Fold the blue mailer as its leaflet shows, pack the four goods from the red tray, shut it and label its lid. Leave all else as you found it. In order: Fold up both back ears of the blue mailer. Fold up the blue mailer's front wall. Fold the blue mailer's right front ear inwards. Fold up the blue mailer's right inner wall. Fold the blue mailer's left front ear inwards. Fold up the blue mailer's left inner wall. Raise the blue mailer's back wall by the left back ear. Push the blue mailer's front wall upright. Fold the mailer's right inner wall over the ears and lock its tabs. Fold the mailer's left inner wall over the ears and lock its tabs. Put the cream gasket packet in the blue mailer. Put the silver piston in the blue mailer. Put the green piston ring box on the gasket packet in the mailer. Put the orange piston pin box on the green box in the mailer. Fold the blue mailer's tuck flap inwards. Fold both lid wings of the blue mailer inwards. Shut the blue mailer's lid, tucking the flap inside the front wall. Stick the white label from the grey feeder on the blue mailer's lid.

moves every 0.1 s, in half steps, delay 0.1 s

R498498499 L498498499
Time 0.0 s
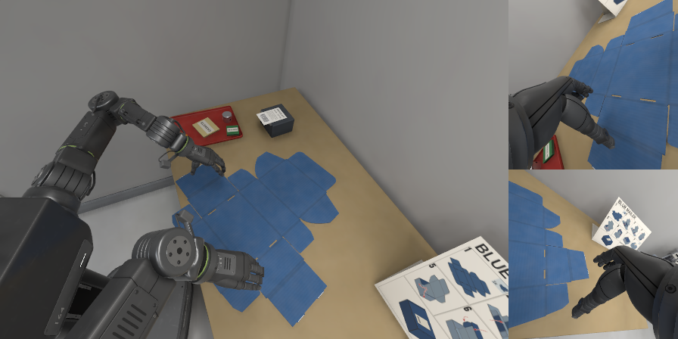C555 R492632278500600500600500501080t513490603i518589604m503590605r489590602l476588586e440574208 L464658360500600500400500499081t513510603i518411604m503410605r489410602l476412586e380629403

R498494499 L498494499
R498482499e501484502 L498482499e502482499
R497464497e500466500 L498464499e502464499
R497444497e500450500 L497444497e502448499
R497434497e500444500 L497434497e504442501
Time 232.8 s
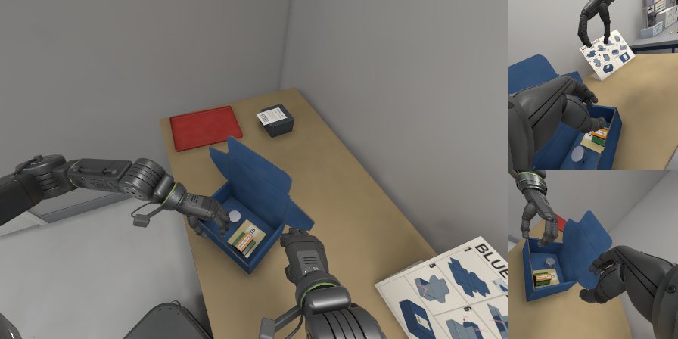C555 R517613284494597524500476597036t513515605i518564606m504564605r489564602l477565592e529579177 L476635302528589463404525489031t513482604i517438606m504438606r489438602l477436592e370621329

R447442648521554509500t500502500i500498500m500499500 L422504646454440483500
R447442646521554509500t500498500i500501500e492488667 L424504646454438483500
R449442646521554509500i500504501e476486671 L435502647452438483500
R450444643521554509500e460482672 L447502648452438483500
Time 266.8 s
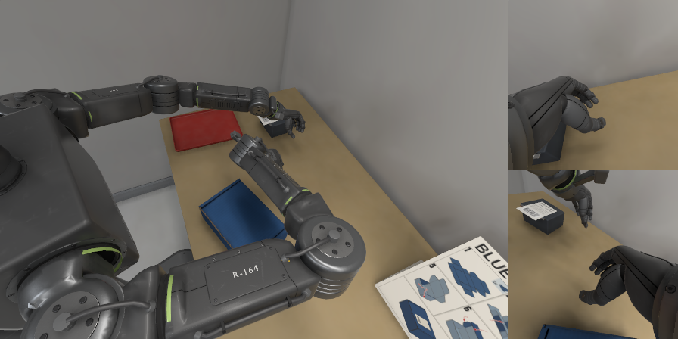C555 R511648362484597521589505545040t513513604i517566605m504566605r490567602l477568592e527588274 L542652402538588470423512437028t513481604i518440605m503440605r489439602l477438592e433606393

hold
hold
hold
hold
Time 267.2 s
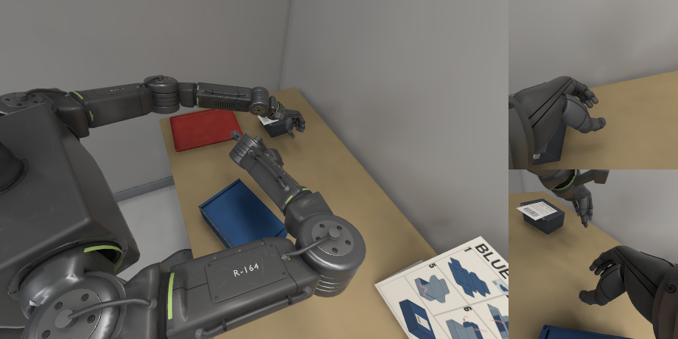C555 R511648362485597521589505545040t513513604i517566605m504566605r490567602l477568592e527588274 L542652402538588470423512437028t513481604i518440605m503440605r489439602l477438592e433606393

hold
L458500529520498489500
L419498560539496475500
L386498585553496466500
L375498590558498460500
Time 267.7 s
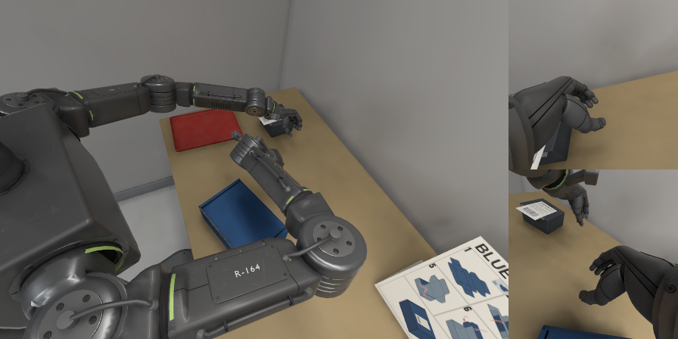C555 R511649362484597521589505545040t513513604i517566605m504566605r490567602l477568592e527588274 L538652407542588479425521438028t513481604i518440605m503440605r489440602l477438592e426608397

L375500592560498460500
L379502589560498460500
L381504574560496460500
L383510557562496459500
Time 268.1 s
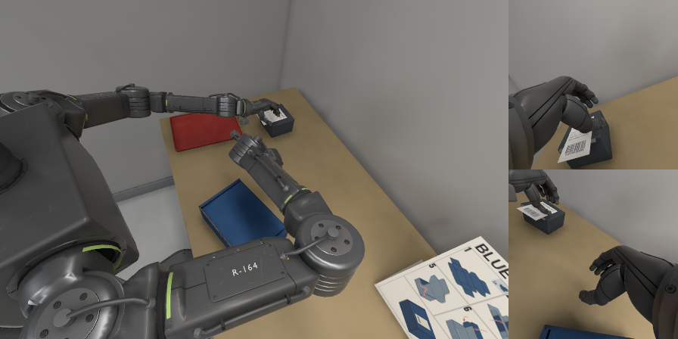C555 R511648362485597520589505545040t513513604i517566605m504566605r490567602l477568592e527588274 L519651423561579507434556449028t513481604i518440605m503440605r489440602l477438592e402621400

L383520536560494462500
L389540527555492467500
L423572522538492480500
L466596519
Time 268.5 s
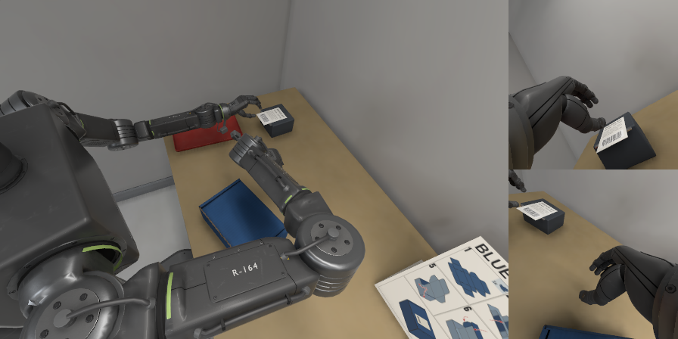C555 R511648362484597520589505545040t513513604i517566605m504566605r490567602l477568592e527588274 L502651431577556530450582472028t513481604i518440605m503440605r489440602l477438592e390644380

L508592514
L528570511
L522540507
hold
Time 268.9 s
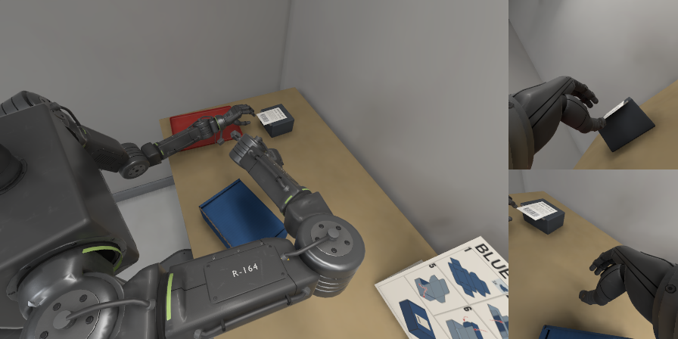C555 R511648362484597520589505545040t513513604i517566605m504566605r490567602l477568592e527588274 L499666435578550537455586478028t513481604i518440605m503440605r489440602l477438592e401651365

hold
hold
hold
hold
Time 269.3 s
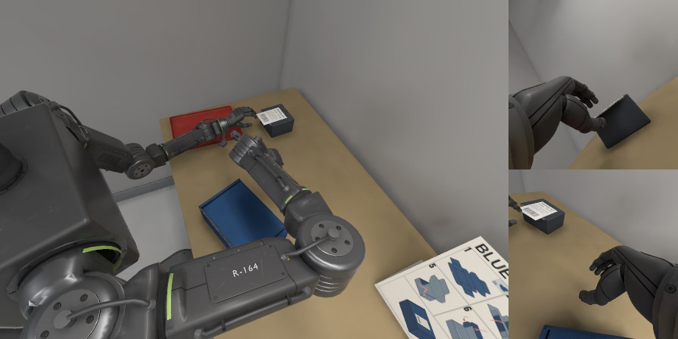C555 R511648362485597520589505545040t513513604i517566605m504566605r490567602l477568592e527588274 L501668435578550537455586478028t513481604i518440605m503440605r489440602l477438592e404651365

hold
L499498498502500499500
L506498500
L518500506
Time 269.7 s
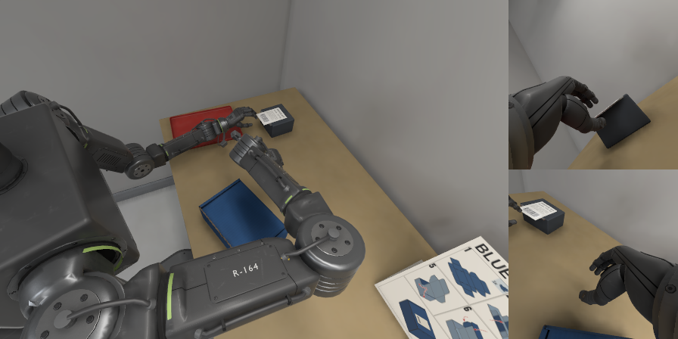C555 R511648362484597520589505545040t513513604i517566605m504566605r490567602l477568592e527588274 L501668435578550537455587478028t513481604i518440605m503440605r489440602l477438592e404651365

L528502513500498500500
L535504516
L533504514
L528500511
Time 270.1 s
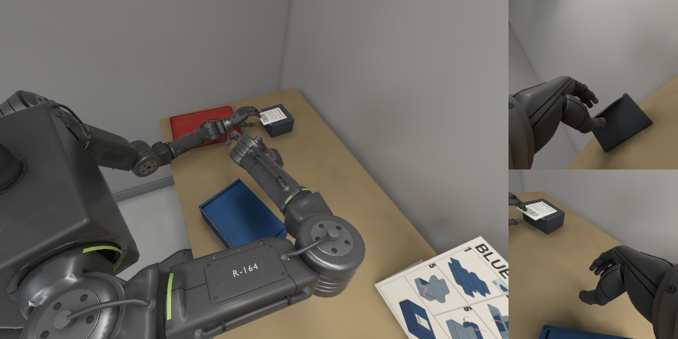C555 R511648362485597520589505545040t513513604i517566605m504566605r490567602l477568592e527588274 L506669437578550538455587478028t513481604i518440605m503440605r489440602l477438592e409649366

L521498511
L519496508
L514498505
L509496502
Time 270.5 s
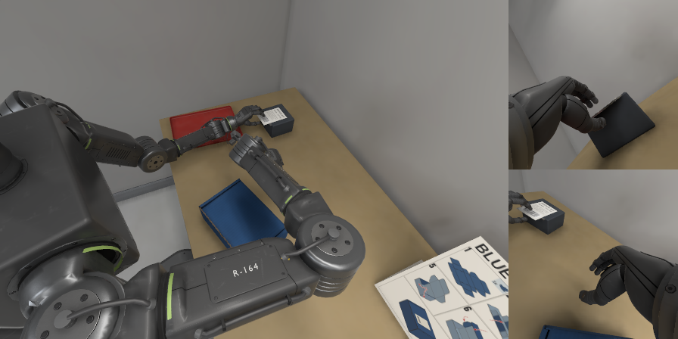C555 R511648362485597520589505545040t513513604i517566605m504566605r490567602l477568592e527588274 L510669440578550538455587478028t513481604i518440605m503440605r489440602l477438592e415646369

hold
hold
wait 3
L500498500
hold
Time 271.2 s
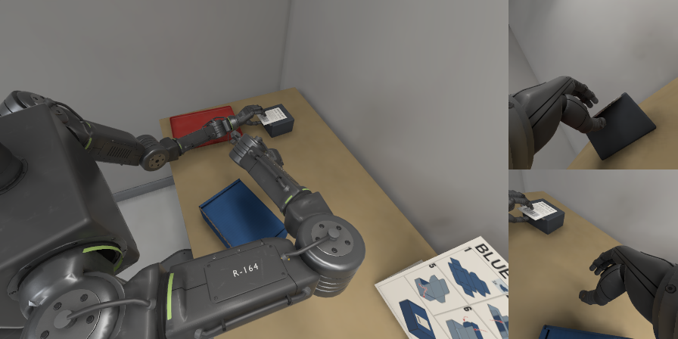C555 R511648362484597520589505545040t513513604i517566605m504566605r490567602l477568592e527588274 L510669440578550538455587478028t513481604i518440605m503440605r489440602l477438592e416645369

hold
hold
hold
Lt500495500i500504500m500505500r500506500l500504500
hold
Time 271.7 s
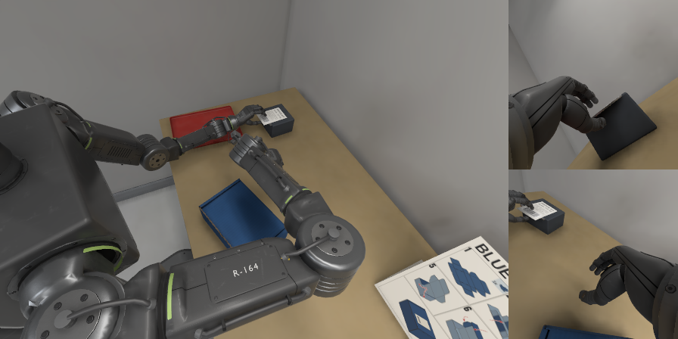C555 R511648362484597520589505545040t513513604i517566605m504566605r490567602l477568592e527588274 L511669440578550538455587478028t513481604i518440605m503440605r489440602l477438592e417644369

Lt500495500i500504500r500506500l500504500
Lt500496500i500504500m500505500r500506500l500505500
Lt500496500i500504500m500505500r500506500l500505500
Lt500496500i500504500r500506500l500505500
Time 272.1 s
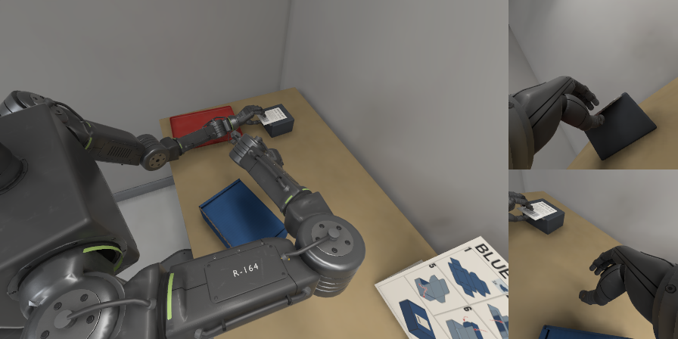C555 R511648362484597520589505545040t513513604i517566605m504566605r490567602l477568592e527588274 L511669440578550538455587478017t513475604i518446605m503446605r489447603l477444592e417644369

Lt500496500i500504500m500505500r500506500l500506500
Lt500496500i500504500m500505500r500506500l500506500
Lt500496500i500504500m500505500r500506499l500506500
Lt500496500i500505500m500505500l500506500
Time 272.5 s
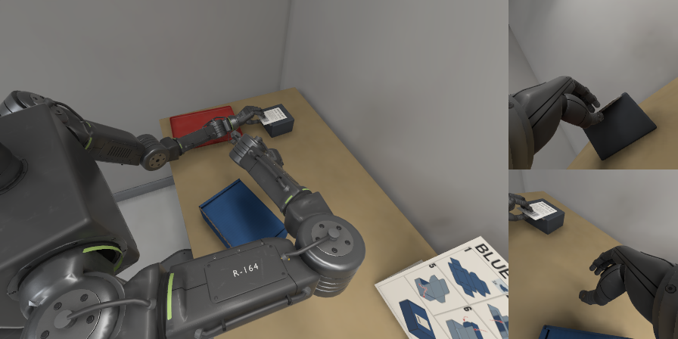C555 R511648362484597520589505545040t513513604i517566605m504566605r490567602l477568592e527588274 L511669440578550538455587478007t513471605i518450605m503452605r489455603l477451592e417644369

Lt500495500i500505500m500505500
Lt499495500i500505500m500504500
Lt500494500i500505500m500500499
Lt500495498i500502499m500502499l500503500
